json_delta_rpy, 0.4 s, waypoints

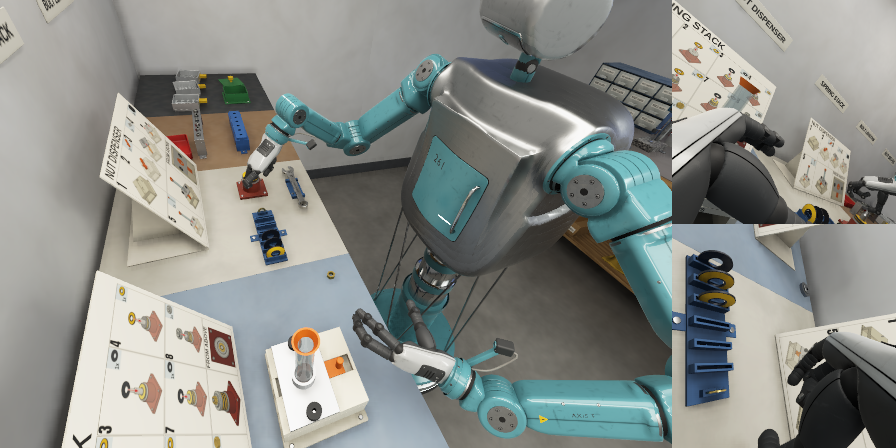R 538 -284 114, 18 -30 -94, 79 62 -4, 33, tips 15 13 111, 15 80 110, 6 44 74. L 394 224 155, 3 -100 -6, -98 -2 -21, 96, tips 15 12 123, 21 -106 124, 4 -106 125. Base. Camera 631 441 641, -32 -65 -69, -93 36 10

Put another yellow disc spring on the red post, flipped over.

{"right": {"position": {"x": -1.6, "y": 74.6, "z": -9.8}, "rotation": {"roll": -8.2, "pitch": -13.1, "yaw": -20.1}, "grip": 0.34, "thumb": {"thumb_x": -0.1, "thumb_y": 1.1, "thumb_z": -2.1}, "index": {"index_x": -0.1, "index_y": 0.0, "index_z": 0.1}, "middle": {"middle_x": 0.6, "middle_y": -0.4, "middle_z": 0.7}}, "left": {"position": {"x": -0.1, "y": -0.2, "z": -0.1}}}
